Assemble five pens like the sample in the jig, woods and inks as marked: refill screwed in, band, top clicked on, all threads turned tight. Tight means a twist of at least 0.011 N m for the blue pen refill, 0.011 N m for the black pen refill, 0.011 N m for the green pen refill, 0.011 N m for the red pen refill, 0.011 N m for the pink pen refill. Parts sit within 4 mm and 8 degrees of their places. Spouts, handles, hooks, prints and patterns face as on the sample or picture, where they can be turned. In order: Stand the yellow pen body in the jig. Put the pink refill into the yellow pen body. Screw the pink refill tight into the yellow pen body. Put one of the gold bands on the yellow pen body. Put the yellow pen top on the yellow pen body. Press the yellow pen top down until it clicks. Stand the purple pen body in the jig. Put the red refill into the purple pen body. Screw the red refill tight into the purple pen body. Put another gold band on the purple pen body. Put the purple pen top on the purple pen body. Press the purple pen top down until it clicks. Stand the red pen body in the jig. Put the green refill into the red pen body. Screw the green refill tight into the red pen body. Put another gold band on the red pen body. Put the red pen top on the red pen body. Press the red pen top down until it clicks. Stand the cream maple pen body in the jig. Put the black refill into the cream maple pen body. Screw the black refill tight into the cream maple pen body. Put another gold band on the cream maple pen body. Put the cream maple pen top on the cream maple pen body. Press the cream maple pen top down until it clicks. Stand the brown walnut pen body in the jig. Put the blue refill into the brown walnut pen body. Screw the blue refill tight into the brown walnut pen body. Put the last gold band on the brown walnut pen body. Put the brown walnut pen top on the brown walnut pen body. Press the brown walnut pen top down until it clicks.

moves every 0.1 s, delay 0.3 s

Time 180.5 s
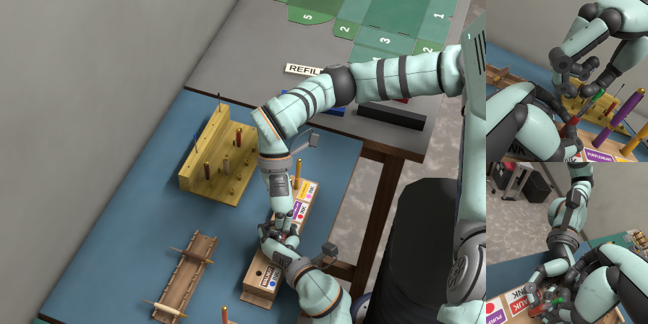C552 R520764417500600501507501400001t513530589i515552592m505536562e553750495 L520774424513523596599499487000t515470590i516453592m505462554e560764309

R495498502t502493503
Rt500498501
Rt498501500
Rt498502499
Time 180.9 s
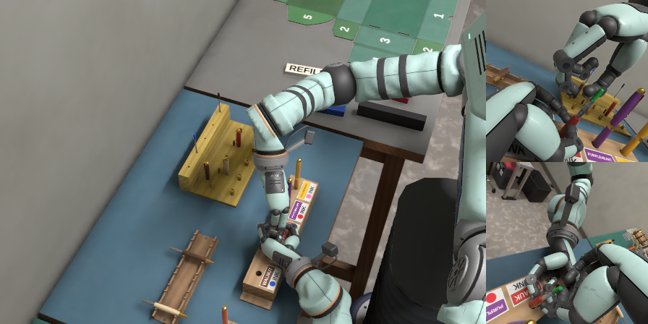C552 R518764419500600501506501400004t516527590i515552592m505536562e552750495 L520774424513523596599499487000t515470590i516453591m505462554e560764309

hold
hold
R502498493
R504498486
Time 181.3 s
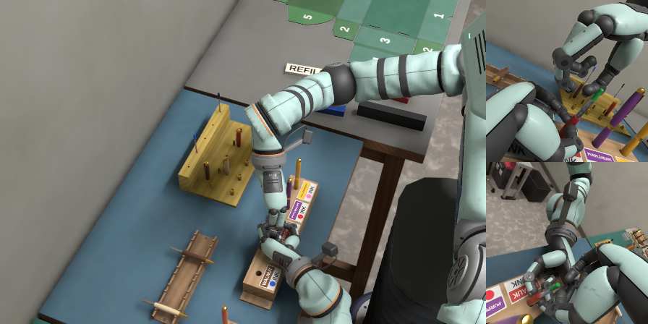C552 R517764419500600500506500400005t515526591i515552592m505536562e552749495 L520774424513523596599499487000t515470590i516453591m505462554e560763309

R509498490
R512498498
R507498504
R503499506
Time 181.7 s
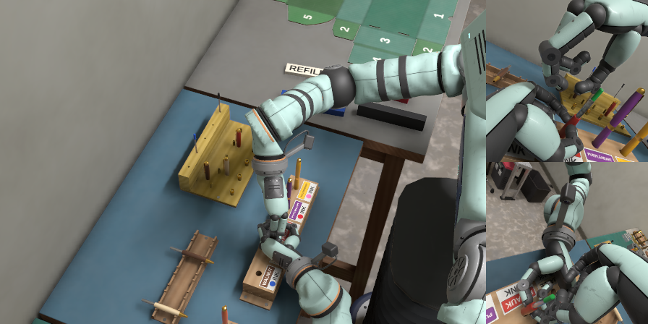C552 R518764415500600501506501400005t515527590i515552592m505536562e552749493 L520774424513523596599499487000t515470590i516453591m505462554e560763309

R502499508t503500500
R502499509
R501499509t503497501
R501499509t503495502
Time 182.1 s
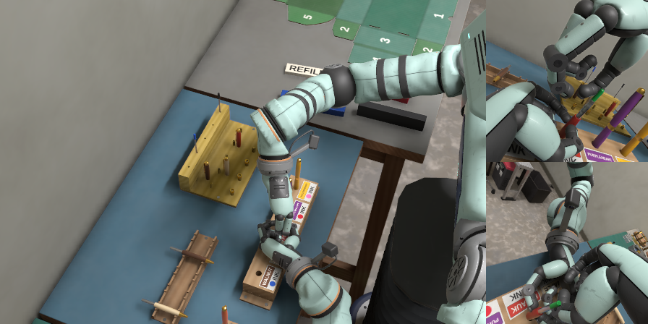C552 R520764416500600501507501400003t513529590i515552592m505536562e552750494 L520774424513523596599499487000t515471590i516453591m505462554e560764309

R497499506t503493503
R493499502t503491504
R496498494t503491503
R501497487t500497501
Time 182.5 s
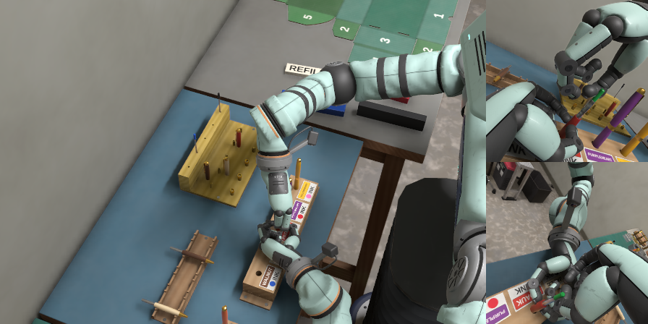C552 R520764418501600501506501400000t514533588i515552592m505536562e553750496 L520774423513523596599499487000t515471590i516453592m505462554e560764309

R507497490t499501499e500503492
R511498497t498503499
R508499504
R504499507t501503499
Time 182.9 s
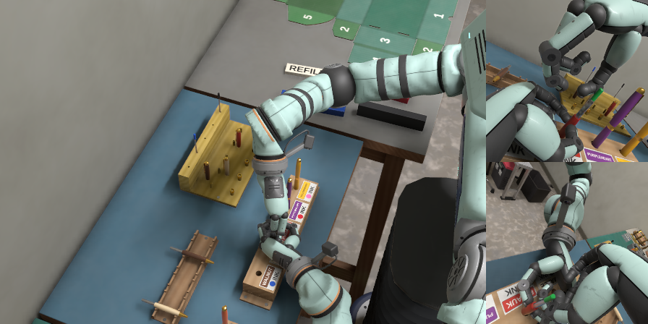C552 R518764415500600501506501400008t517524591i515552592m505536562e552749493 L520774424513523596599499487000t515470590i516453591m505462554e560763309

R502499508
R501499508
R501500509t503498501
R501500509
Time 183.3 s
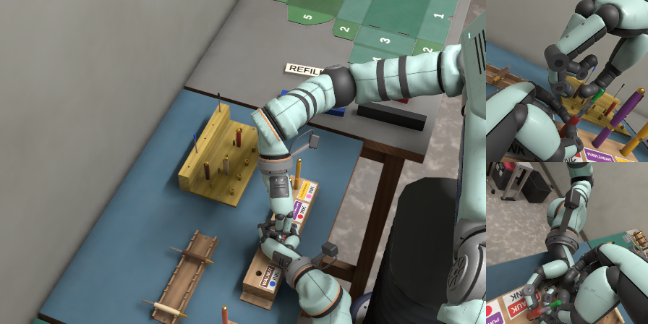C552 R520764416500600500507500400003t513528590i515552592m505536562e552750494 L520774424513523596599499487000t515471590i516453591m505462554e560763309

R496499506t503494503
R492499504t503492503
R495498502t502493503
Rt499498501
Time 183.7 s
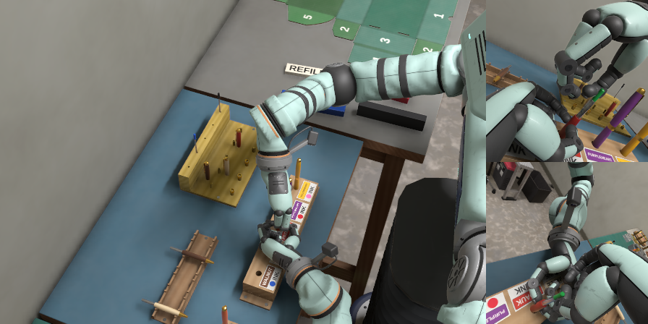C552 R520764418500600501506501400000t514533588i515552592m505536562e553750496 L520774424513523596599499487000t515470590i516453592m505462554e560764309

Rt498501500
R501499501
R501499502
R503497507499500501500t500501499
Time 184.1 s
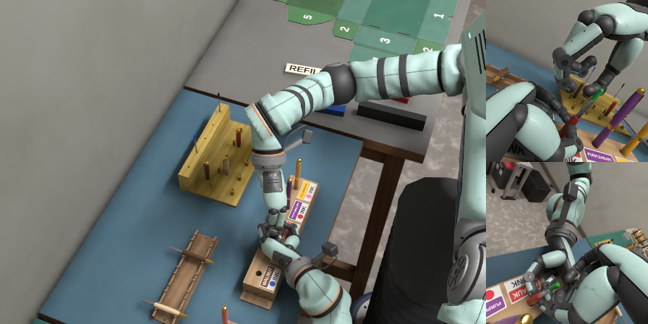C552 R517764419500600500506500400006t516525591i515552592m505536562e552749495 L520774424513523596599499487000t515470590i516453591m505462554e560763309

R506496512499500503500
R508496510498500506500
R508496505496500508500
R506497501497500506500
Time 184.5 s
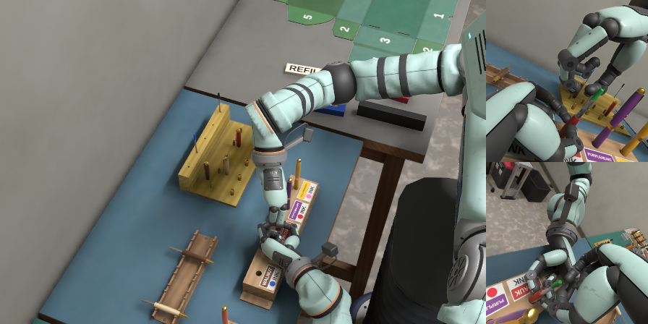C552 R518764421499600500506500400005t515527591i515552592m505536562e553750496 L520774424513523596599499487000t515470590i516453591m505462554e560763309

hold
hold
R501499501t500502500i500497500
R502499501t500504500i501495500
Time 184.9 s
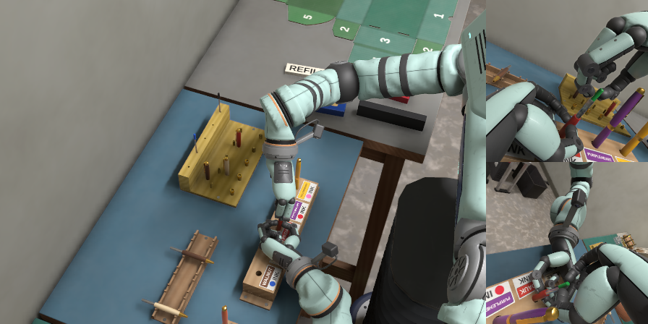C552 R520763422490599496506496400004t515527590i515552592m505536562e556753500 L520774424513523596599499487000t515470590i516453591m505462554e560763309

hold
R502499501t500503500i501495500
Rt500503500i500495500
Rt500500501i500495499
Rt501504497i501495496m500500499
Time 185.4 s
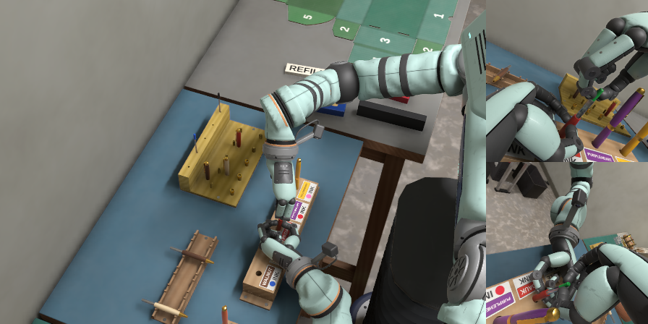C552 R520763422490599496506497400000t515530590i516548592m505536562e556753500 L520774424513523596599499487000t515470590i516453591m505462554e560763309

Rt501510493i502490492m500500497
Rt502515490i503487490
R501498502500504500500m500500497
R502498502499509500500t502515491i502485490m500500497
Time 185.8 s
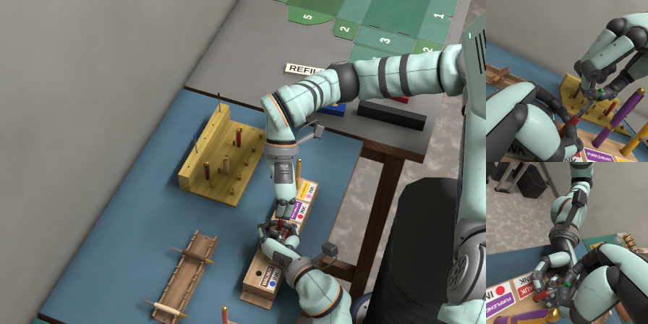C552 R520763422490599496506497400000t515532590i516545591m505536562e556753501 L520774424513523596599499487000t515470590i516453591m505462554e560763309

R502498502498514500500i503485490e504507503
R501498502498518499500m500500497
R501498502498520499500
R501498502498521500500
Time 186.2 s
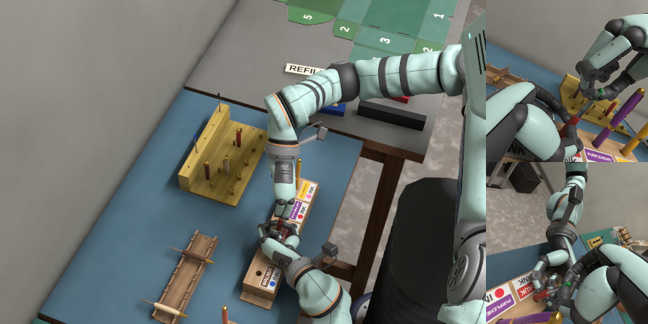C552 R520763422490599496497496400000t514533590i516545591m505536558e556754501 L520774424513523596599499487000t515470590i516453592m505462554e560763309

R502499502498521500500m500500498
R502499502498521499500e503504501
R501498502498520499500
R502498502498520500500m500501499
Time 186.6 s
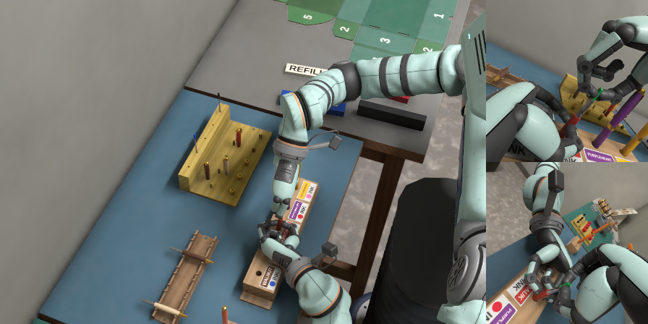C552 R520763423490599496467493406000t513533590i516545592m505536555e558756504 L520774424513523596599499487000t515470590i516452592m505462554e560764309

R502499502498516500500
R502498502499511500500
R502498502500506500500
hold
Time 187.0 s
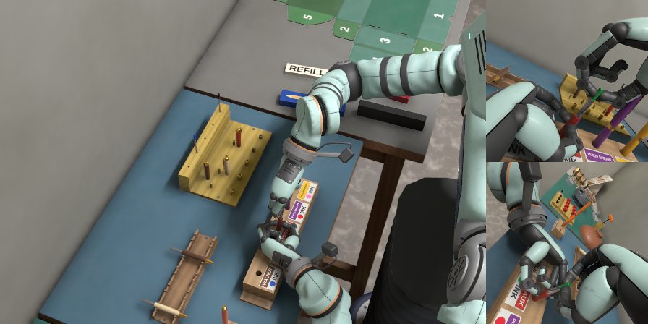C552 R520763423490599496441491420000t512533590i516545592m505537553e559757504 L520774424513523596599499487000t515470590i516452592m505462554e560763309

hold
R502498502499507500500
R502498502498516500500
R502499502497524499500e497500493
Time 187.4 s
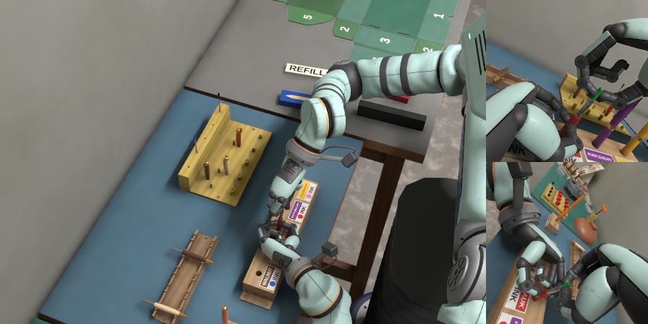C552 R520763423490599496435491425000t512533590i516545592m505537553e559756504 L520774424513523596599499487000t515470590i516452592m505462554e560764309

R503499502497531499500
R503498502497534499500
R502498502497533499500
R502498502497527499500t506514491e493494485
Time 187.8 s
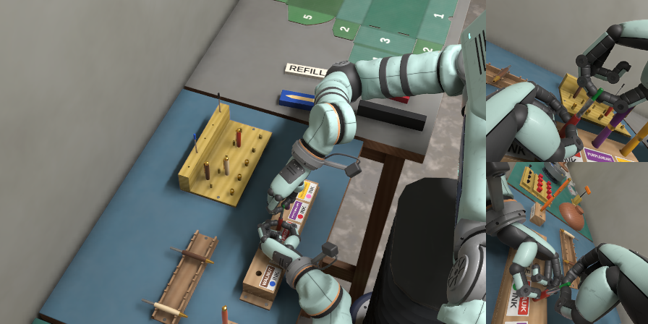C552 R520763423490599496416490447000t512533590i516545592m505537553e558756503 L520774424513523596599499487000t515470590i516452592m505462554e560764309

R502498501498519500500
R502498501499510500500t506511494i503489493m500501499
Rt505506496i501493496
Ri501494496
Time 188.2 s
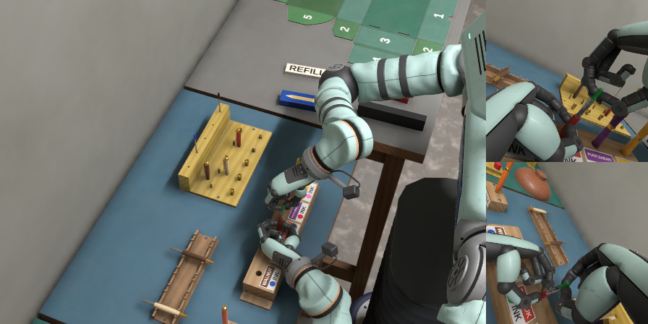C552 R520763423490599496401490488000t512533590i516545592m505537553e554752497 L520774424513523596599499487000t515470590i516452592m505462554e560764309

hold
Rt503505498i501495498
Rt500502499i500498499
Rt500499500i500501500
hold
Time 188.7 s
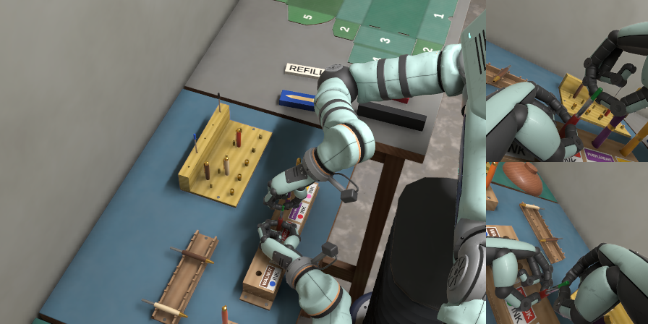C552 R520763424490599496401490494000t514532590i516544591m505538552e553751495 L520774424513523596599499487000t515470590i516452591m505462554e560763309

Rt500498500i500502500
Rt500497500i499502500
Rt500494500i499506500m500499502
Rt501496500i499506500m500499505
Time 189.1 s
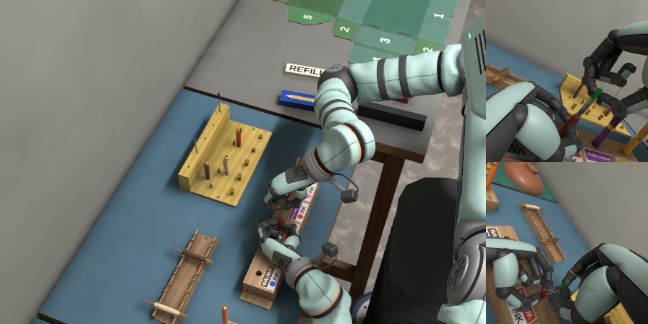C552 R520763423490599496401490494000t513531590i516546592m505538552e553751495 L520774424513523596599499487000t515470590i516452592m505462554e560763309

Rm500498506
Rm500499506
Rm500500505
Rm500500504
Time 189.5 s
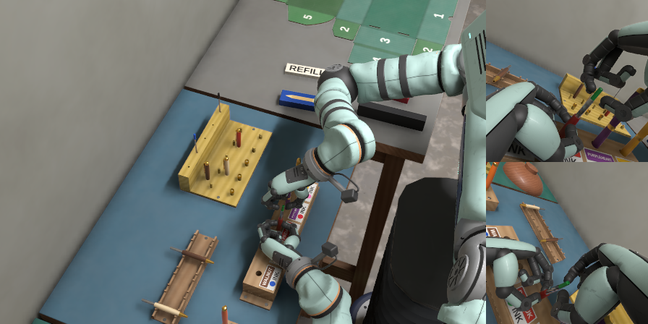C552 R520763424490599496401490494005t514527590i515552592m505537555e553751495 L520774424513523596599499487000t515470590i516452592m505462554e560763309

R502497501m500500502
R502489501501497500500m500500501
R500480502501492499500
R494475502502483496500
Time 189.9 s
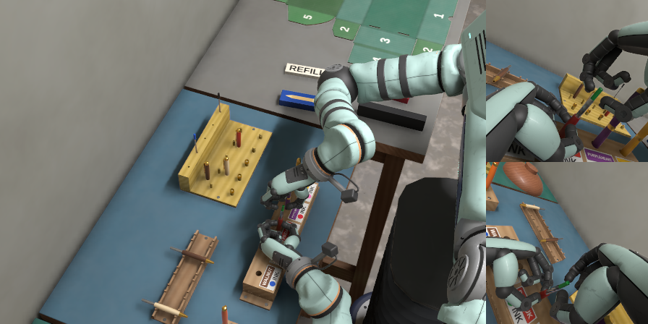C552 R520763424490599496401490494006t514526590i515553592m505536561e553751495 L520774424513523596599499487000t515470590i516452592m505462554e560763309

R489475502504474494500e498496500
R489478502504475495500
R492483501502481497500
R497490501501489499500
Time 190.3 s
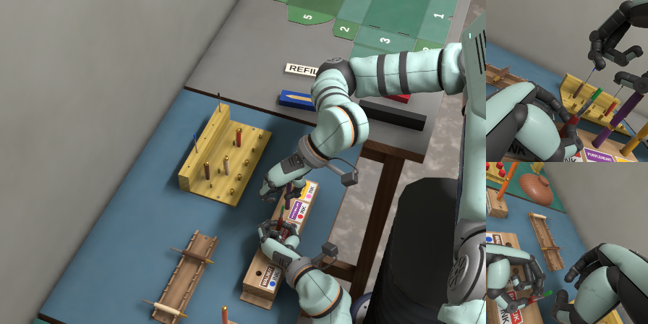C552 R518755424495600498403495475006t514526590i515553592m505536562e552747497 L520774424513523596599499487000t515470590i516452592m505462554e560763309

R501496501
hold
hold
Rt501500501
